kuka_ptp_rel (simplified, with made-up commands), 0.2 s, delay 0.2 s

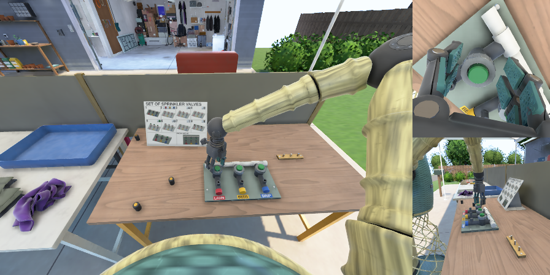R joints 122 29 50 124 -76 -57 41, 577 -51 100, 0 0 -100, 64 -77 0, 61. Torso joints 608. Base. Head 0 41. Camera 135 -1 665, 76 -1 -65, -1 -100 0

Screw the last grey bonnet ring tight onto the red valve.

PTP_REL {A1 -0.01, A2 -0.09, A3 0.04, A4 -0.06, A5 0.04, A6 -0.04, A7 -0.16}
GRIP(26.2)
